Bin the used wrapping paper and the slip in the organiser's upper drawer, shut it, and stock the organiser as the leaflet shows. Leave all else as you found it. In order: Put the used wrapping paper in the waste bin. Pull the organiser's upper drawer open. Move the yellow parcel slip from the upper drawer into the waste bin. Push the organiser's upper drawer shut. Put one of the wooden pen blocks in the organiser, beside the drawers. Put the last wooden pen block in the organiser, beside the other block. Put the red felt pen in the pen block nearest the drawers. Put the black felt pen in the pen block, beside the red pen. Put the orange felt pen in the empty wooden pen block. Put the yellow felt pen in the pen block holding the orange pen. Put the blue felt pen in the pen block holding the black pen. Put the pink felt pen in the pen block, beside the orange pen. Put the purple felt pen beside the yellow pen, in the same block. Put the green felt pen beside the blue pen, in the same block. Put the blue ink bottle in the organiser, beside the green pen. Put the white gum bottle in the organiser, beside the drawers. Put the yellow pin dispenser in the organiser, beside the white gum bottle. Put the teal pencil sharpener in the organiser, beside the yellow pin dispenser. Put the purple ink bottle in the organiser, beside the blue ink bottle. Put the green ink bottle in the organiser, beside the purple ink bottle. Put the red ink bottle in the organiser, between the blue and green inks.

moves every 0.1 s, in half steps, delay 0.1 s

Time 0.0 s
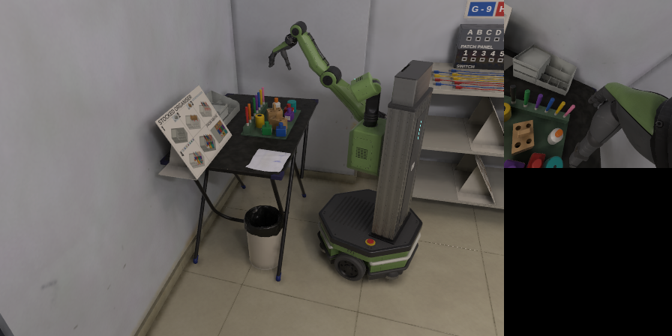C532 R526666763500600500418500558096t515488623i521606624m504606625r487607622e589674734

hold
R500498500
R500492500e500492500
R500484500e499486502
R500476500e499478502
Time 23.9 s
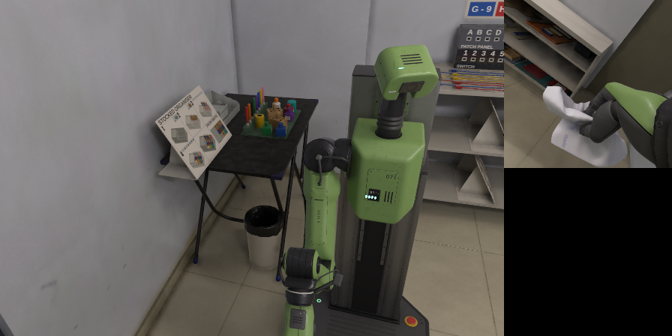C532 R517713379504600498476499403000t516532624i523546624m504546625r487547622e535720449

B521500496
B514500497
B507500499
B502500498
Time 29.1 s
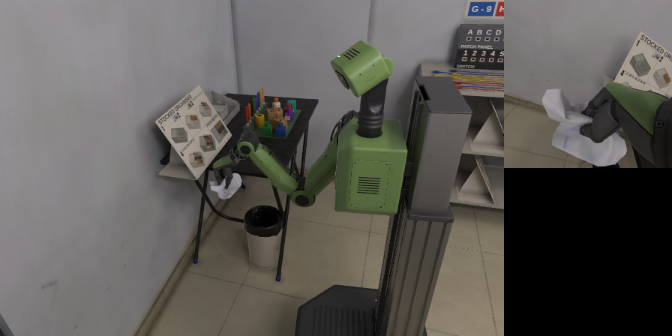C532 R459715565493600494415497553000t516532624i525545624m504547625r487548622e536718551

R503490578499536509500t502521493
R502488573500532510500
R503490558501524508500
R503492541501518506500
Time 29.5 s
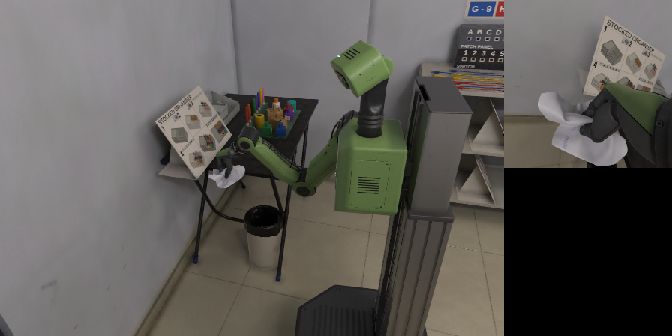C532 R459713581485599496432493573000t515532624i525544624m504547625r487548622e539715563

R502496521500510503500
R501498508
hold
Rt502521493
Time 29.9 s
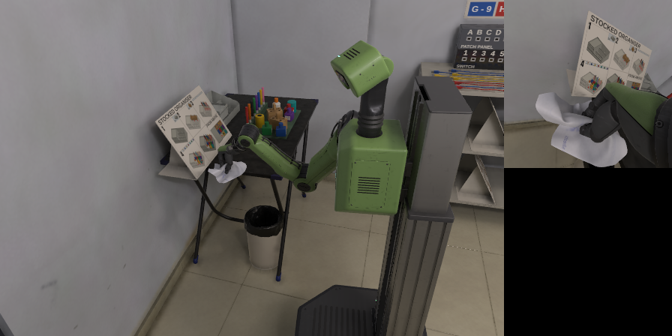C532 R459712587482598497438491578000t515532624i525545624m504547625r487548622e540714567

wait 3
R500506500
R500512500e500514500
R500520500e499522502
R500526500e497530500
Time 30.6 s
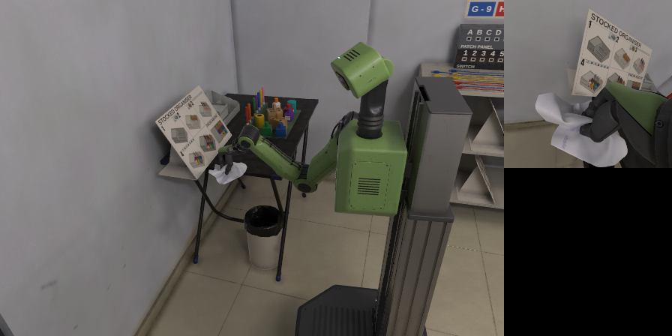C532 R459714587482598497438491578000t516532624i525545624m504547625r487548622e540715567

R500532500e500532500
R501538498e500538500
R500544500e503542500
R500550500e504546498
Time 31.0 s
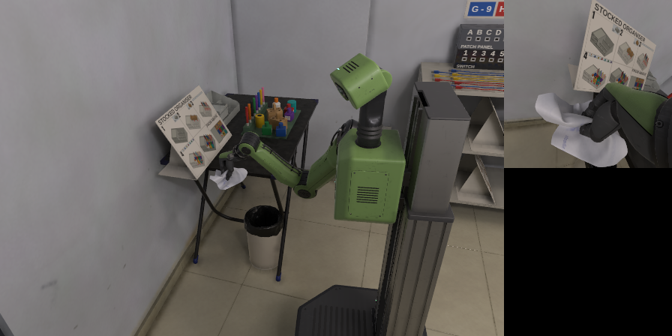C532 R459721587483598497438491578000t516532624i525545624m504547625r487548622e540722567

R500552500e506546499
R500548500e503544500
R498544499e501544498
R498542499e498544499
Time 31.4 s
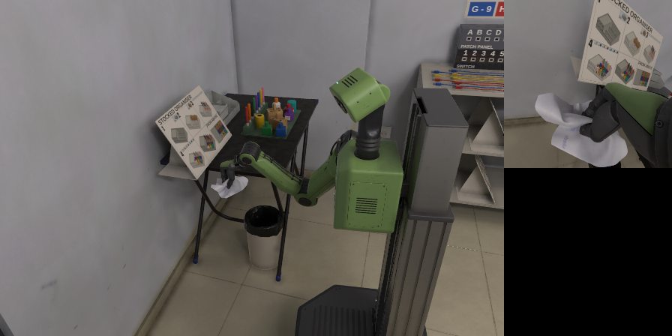C532 R459732587483598497438491578000t516532624i525545624m504547625r487548622e541731567

R500544497e500544500
R501544498e501544498
R500542500e500542500
R500542500e500542500
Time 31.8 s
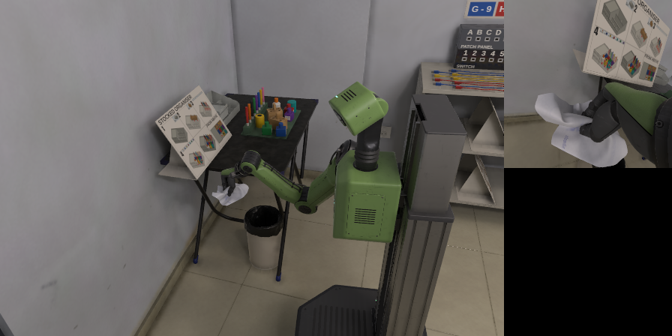C532 R459741587483598497438491578000t516532624i525545624m504547625r487548622e541741566

R500540500e500542500
R500542500e500544500
R500544500e500544500
R500544500e500544500
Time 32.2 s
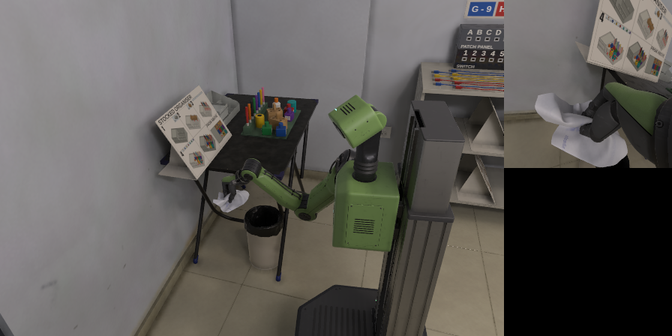C532 R459750587482598497438491578000t516532624i525545624m504547625r487548622e541750567

R500542500e500544500
R498544499e500544500
R498544499e500544500
R500546500e501544498
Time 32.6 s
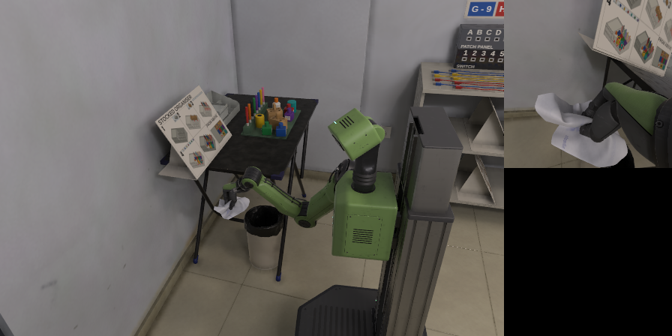C532 R459759587482598497438491578000t516532624i525545624m504547625r487548622e541759567

R500542500e502544501
R501542498e500544500
R501544498e500544500
R500544500e500544500
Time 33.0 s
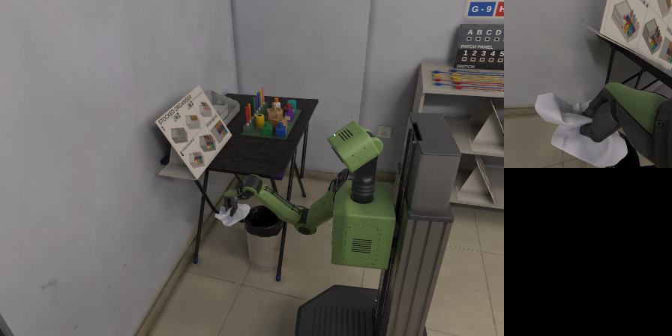C532 R459768587482598497438491578000t516532624i525545624m504547625r487548622e541769567

R500544500e500544500
R500544500e500544500
R500546500e503546500
R500544500e500544500
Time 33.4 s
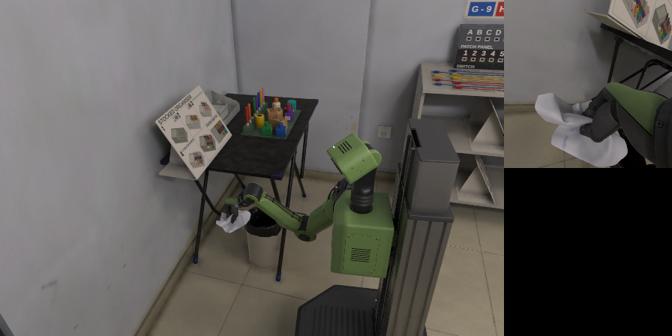C532 R459778587482598497438491578000t516532624i525545624m504547625r487548622e541778567

R498542499e500544500
R498542499e500542500
R500542500e500542500
R500544500e503544500
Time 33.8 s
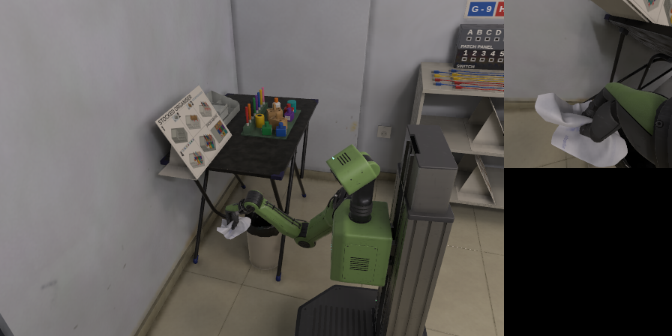C532 R459787587482598497438491578000t516532624i525545624m504547625r487548622e541787566

R500542500e500544500
R500544500e500544500
R500544500e500544500
R500544500e500544500
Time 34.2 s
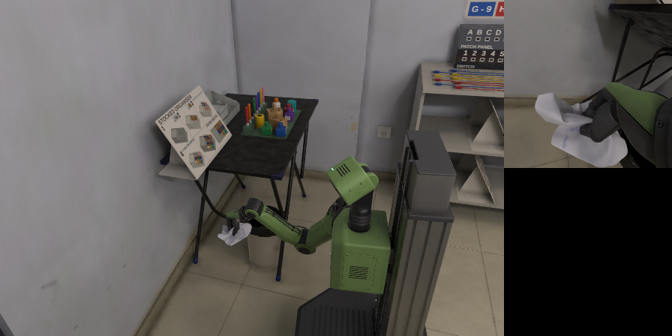C532 R459796587482598497438491578000t516532624i525545624m504547625r487548622e541796567

R500544500e501544498
R500542500e500544500
R501540498e498542499
R500536500e496540499
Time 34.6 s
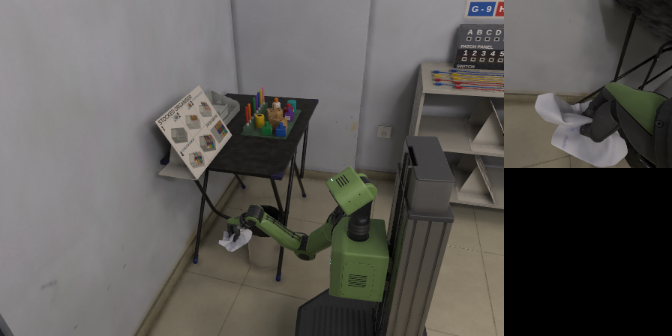C532 R459805587483598497438491578000t516532624i525545624m504547625r487548622e541806567

R498528499e494536501
R500522500e494528501
R500514500e500518500
R500508500
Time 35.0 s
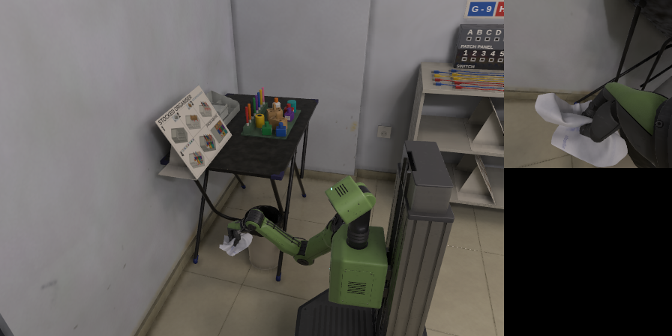C532 R459811587483598497438491578000t516532624i525545624m504547625r487548622e540813567

hold
hold
hold
R503502520503504500500
R510500541507508497500
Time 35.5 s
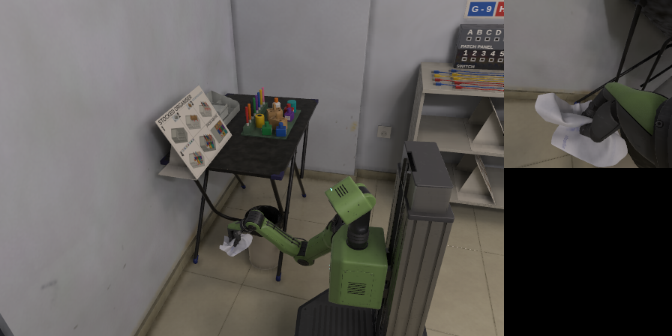C532 R459812587483598497438491578000t516532624i525545624m504547625r487548622e540814567

R518500564511512495500
R524500576513514495500
R529502584513514495500
R530500585515514496500
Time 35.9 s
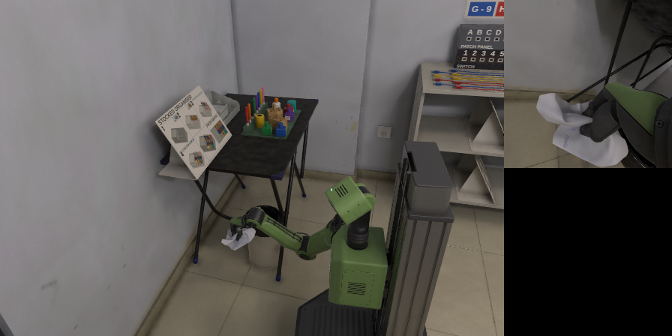C532 R463812599485599505444488582000t516532624i525545624m504547625r487548622e544811574

R532498586515514493500
R532498586515514493500
R535500586513514495500
R536502584513514495500
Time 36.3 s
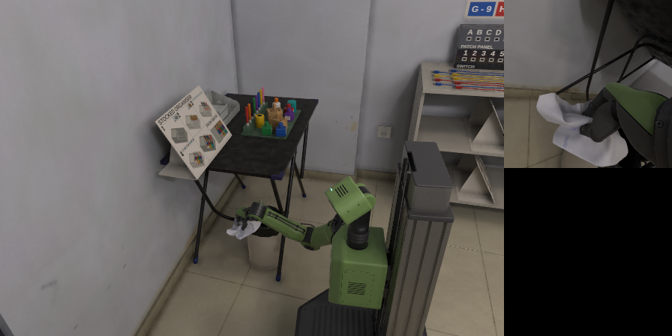C532 R469812617491598516451481585000t515532624i525545624m504547625r487548622e550806584

R537502580512514494500
R538504578510514493500
R538508574510514493500
R539514569509512491500
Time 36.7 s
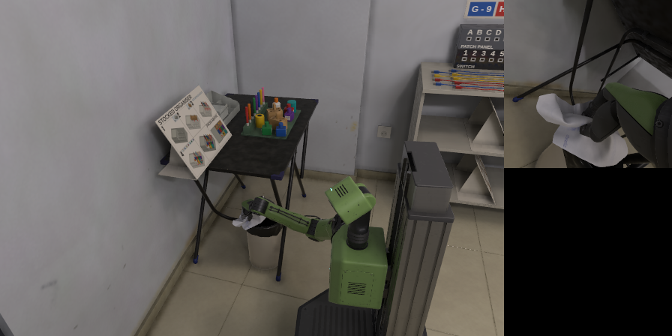C532 R477812634497597525459476588000t515533624i525545624m504547625r487548622e556801591

R538520564506512492500
R537526558504512491500
R537536548501510491500
R535544540499510492500
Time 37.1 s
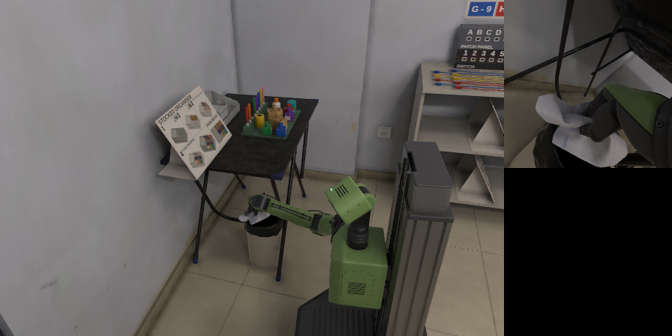C532 R485816648506596528466475591000t515533624i525545624m504547625r487548622e561798596

R528552530494510491500
R521556522493510493500
R514560515489508495500
R509560511488508496500t502521492
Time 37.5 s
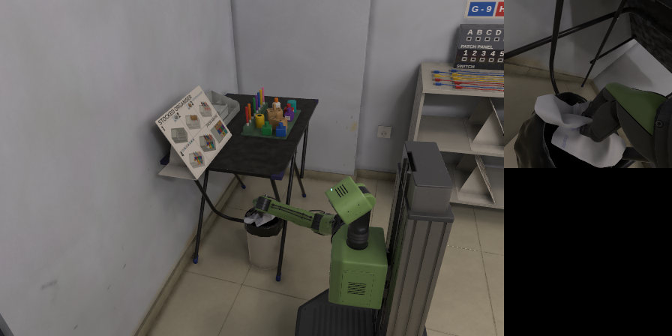C532 R491827655513596524471480594000t515532624i525545624m504547625r487548622e562798596

R506558509488508496500
R506558509488510496500
R506560509487510498500
R504558508487510498500
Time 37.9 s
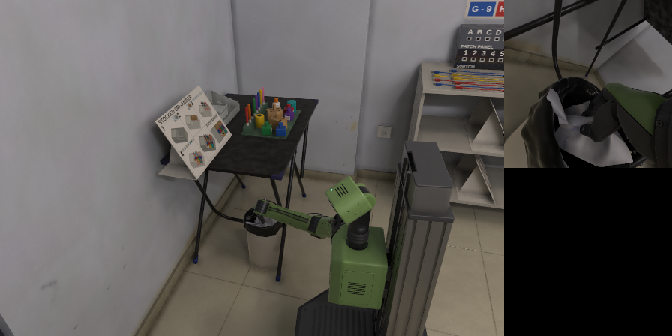C532 R493840657517597514477490597000t515533624i525545624m504547625r487548622e557800593

R505558506488508496500
R507554505488508496500t502521493
R506550502490508497500
R506542499490506497500
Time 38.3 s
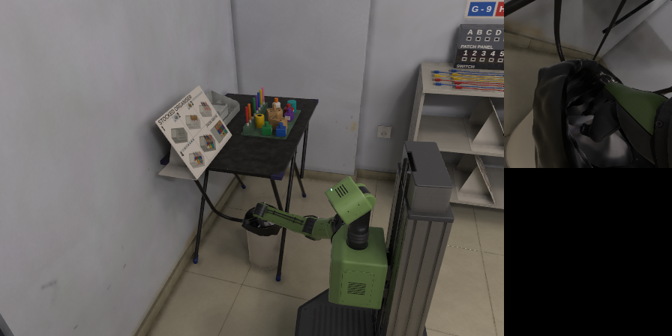C532 R494852658520598504483500599000t515533624i525545624m504547625r487547622e551800591

R504524498494504498500
hold
R500500500
hold
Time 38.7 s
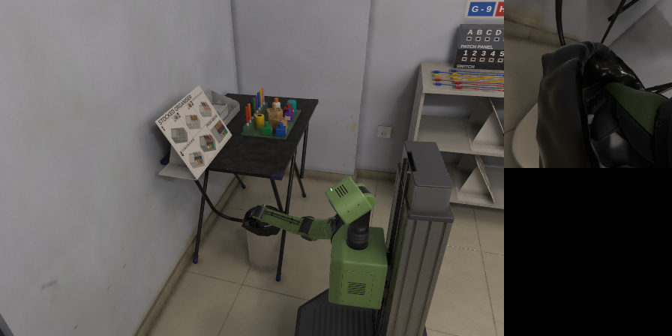C532 R495857657522598498486505599000t515534624i525545624m504547625r487547622e548799590

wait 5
Rt502519493i495492496m501494497r500501500
Rt501508497i496503500m500506500r499510501
Rt501491500i498519503m500524502r499524502
Rt501480501i499528502m500526501r499526501
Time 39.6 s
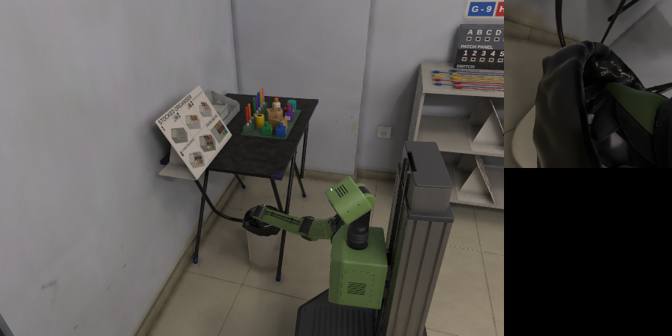C532 R495858657522598498486505599000t514535624i524547624m504549625r487550622e548799590

Rt500478501i499528500m500518499r501516499
Rt500488501i498517499m500512499r501509498
R498500499t500496500m500507499r501506499
hold
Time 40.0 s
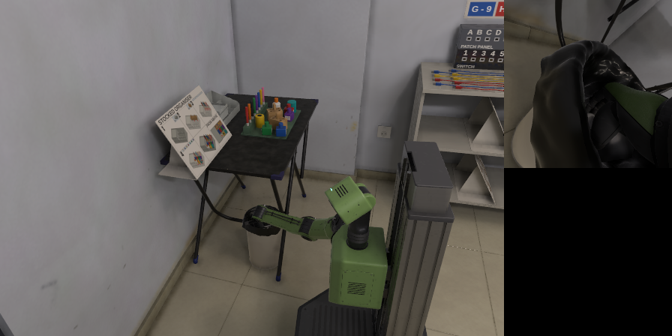C532 R495858657521598498486505599046t515515624i522578626m504575625r487575622e548799590

hold
hold
R499494502502500501500
R497476500506496502500
R497458500510494503500
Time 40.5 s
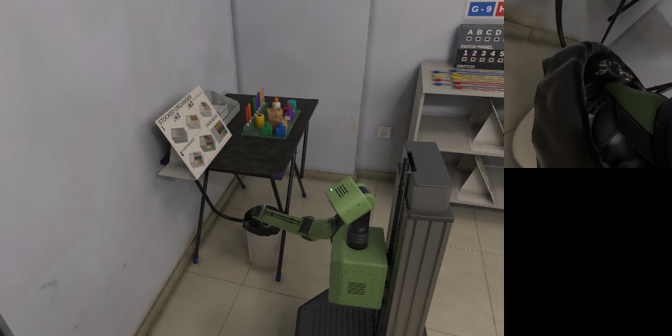C532 R494857657521598499486504599050t515514624i521580626m504580625r488579622e548800590

R496448499512492504500
R495446497512492504500
R496444495513492502500
R496442492513490502500
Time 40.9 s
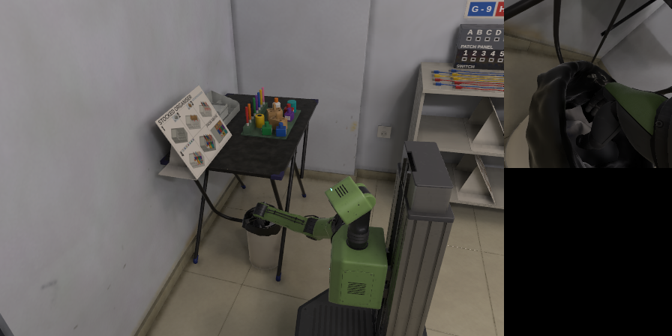C532 R494847657519598508481496598050t515514624i521580626m504580625r488579622e554800592

R496440492513490502500
R494440491512492504500
R494440491512492504500
R491440489512492504500
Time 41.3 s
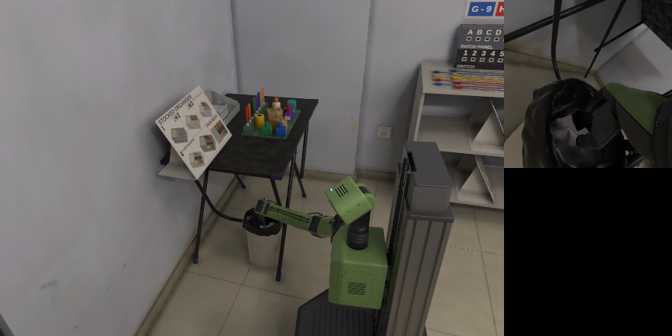C532 R493835656516597519474486596050t515514624i521580626m504580625r488579622e560799594

R486440485511490505500
R481442479508490506500
R475448470505490506500
R468454462501490508500
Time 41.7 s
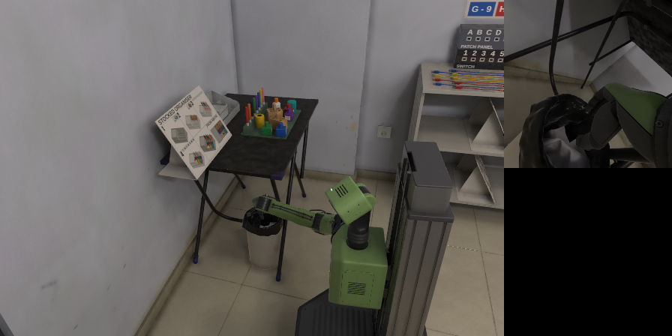C532 R490822653511596527469477592050t515514624i521580626m504580625r488579622e562797596

R463462452500490510500
R463470445497490510500
R462480436494488508500
R463486432493488507500
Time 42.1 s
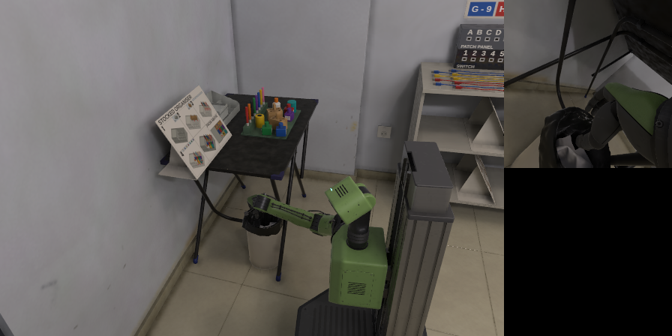C532 R482814644502596528464474589050t515514624i521580626m504580625r488579622e560798595

R462490426490488507500
R464494423490488507500
R465498419488486506500
R464500416488486506500
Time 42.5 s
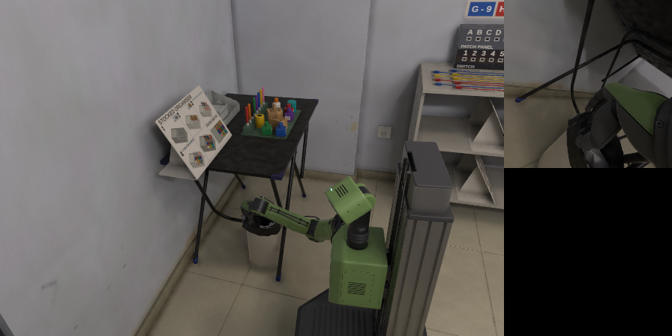C532 R474812629495597522457478587050t515514624i521580626m504580625r488579622e554803589

R464500416487486505500
R465500414487486505500
R466502412485486507500
R469502412485486507500
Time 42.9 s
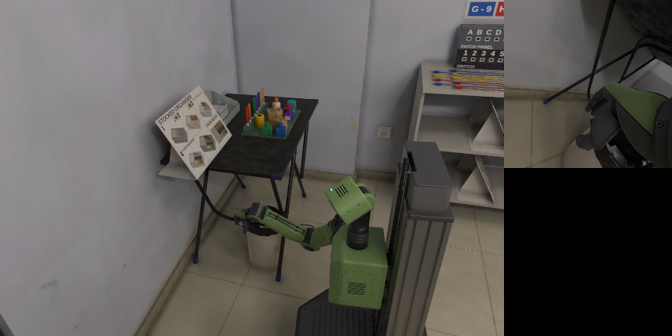C532 R467812611489599512449483584050t515514624i521580626m504580625r488579622e548808581

R471500413487486505500
R475498421487486505500
R479500436489488505500
R488500455493492503500
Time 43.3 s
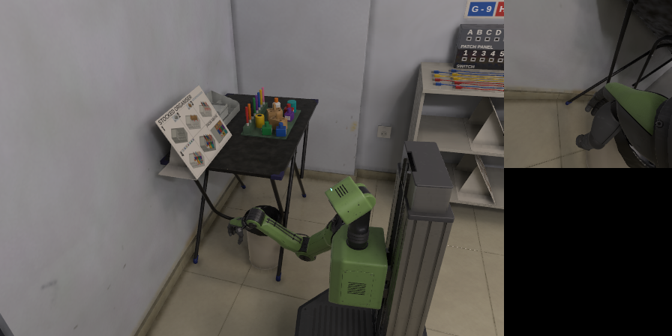C532 R461812593483599501441489580050t515514624i521580626m504580625r488579622e542813571

R495500477
hold
R498500499
R498500499500500500500
hold
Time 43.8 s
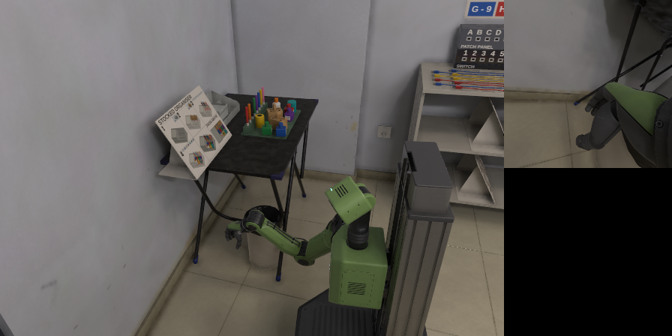C532 R459811587482598497438491578050t515514624i521580626m504580625r488579622e540814567

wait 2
R500496500
R500490500e497490500
R500480500e500480500
R500472500e500470500
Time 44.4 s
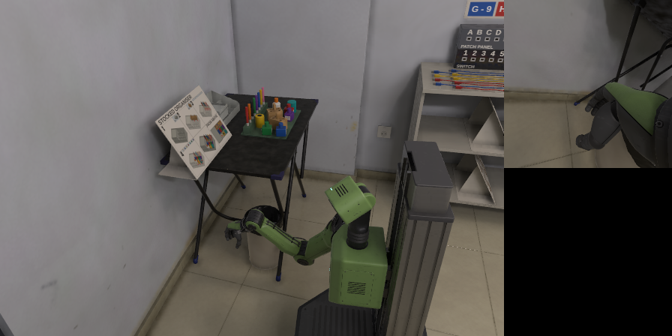C532 R459810587482598497438491578050t515514624i521580626m504580625r488579622e540813567

R500464500e500464500
R500458500e497458500
R500448500e494454501
R500448500e494454501
